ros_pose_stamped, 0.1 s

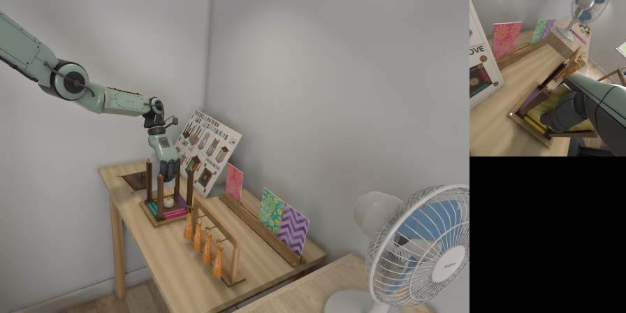R 654 236 116, -2 12 -99, 20 -97 -12, 0, tips 20 45 148, 27 64 150, 5 63 150, -16 60 146. Base. Camera 364 -779 660, 45 80 -39, 89 -45 10
pose: {position: {x: 0.6543, y: 0.2357, z: 0.1159}, orientation: {x: -0.993, y: -0.100, z: 0.004, w: 0.061}}
gripper: {position: 0.0000}
thumb: {thumb_x: 0.0197, thumb_y: 0.0449, thumb_z: 0.1483}
index: {index_x: 0.0272, index_y: 0.0636, index_z: 0.1499}
middle: {middle_x: 0.0050, middle_y: 0.0629, middle_z: 0.1499}
ring: {ring_x: -0.0162, ring_y: 0.0604, ring_z: 0.1456}
base: {forward: 0.0000, left: 0.0000, turn_left: 0.000}

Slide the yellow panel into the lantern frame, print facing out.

pose: {position: {x: 0.6544, y: 0.2358, z: 0.1068}, orientation: {x: -0.993, y: -0.100, z: 0.005, w: 0.061}}
gripper: {position: 0.0002}
thumb: {thumb_x: 0.0192, thumb_y: 0.0529, thumb_z: 0.1454}
index: {index_x: 0.0266, index_y: 0.0577, index_z: 0.1479}
middle: {middle_x: 0.0052, middle_y: 0.0612, middle_z: 0.1488}
ring: {ring_x: -0.0158, ring_y: 0.0587, ring_z: 0.1444}
base: {forward: 0.0001, left: 0.0000, turn_left: 0.000}
